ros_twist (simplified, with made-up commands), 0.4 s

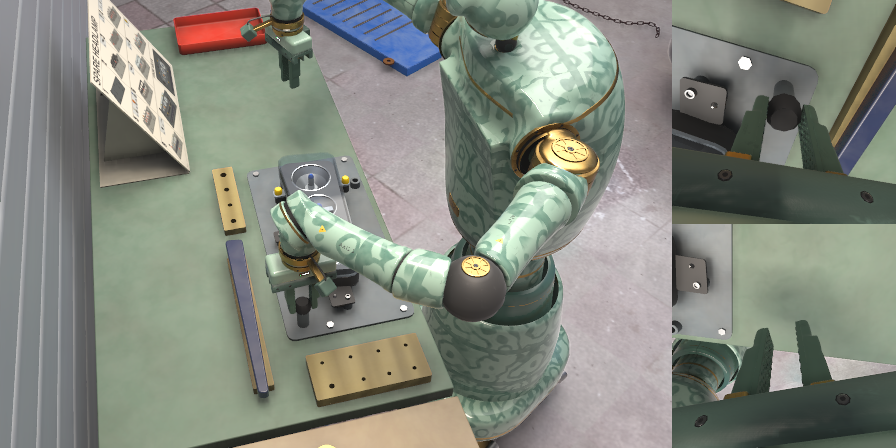R 452 -277 172, 0 0 -100, 37 -93 0, 22. L 540 241 65, 0 0 -100, 100 6 0, 29. Base. Camera 677 1020 1083, -17 -67 -72, -97 24 0

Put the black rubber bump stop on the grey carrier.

right_twist: {linear: {x: 0.000, y: 0.000, z: 0.000}, angular: {x: 0.00, y: 0.00, z: 0.00}}
right_gripper: {position: 0.022}
left_twist: {linear: {x: 0.000, y: 0.000, z: 0.000}, angular: {x: 0.00, y: 0.00, z: -1.93}}
left_gripper: {position: 0.022}
cmd_vel: {linear: {x: 0.000, y: 0.000}, angular: {z: 0.000}}
